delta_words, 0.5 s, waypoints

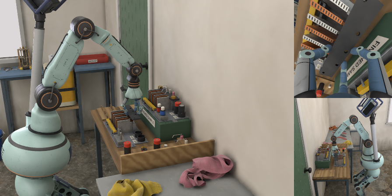R -83 692 1762, -3 100 4, 95 2 32, 48, tips 0 -39 147, 23 16 145, -23 16 145. Base. Camera 782, 0 33 94, 100 1 0

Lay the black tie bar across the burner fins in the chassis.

R left 1 down 3 away 2 tipaway 0 close 15t500518495i500488498m501488498
